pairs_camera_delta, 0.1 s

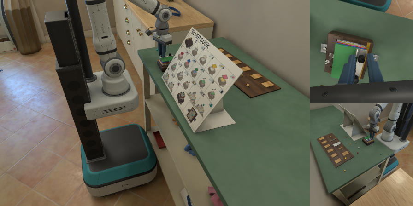R 41 -279 1234, 1 77 64, -59 -51 62, 19. Base. Camera 1506, -1 -77 -64

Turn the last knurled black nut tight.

position x=+0 y=+0 z=+0 rotation rx=-0.1 ry=-16.8 rz=-14.2
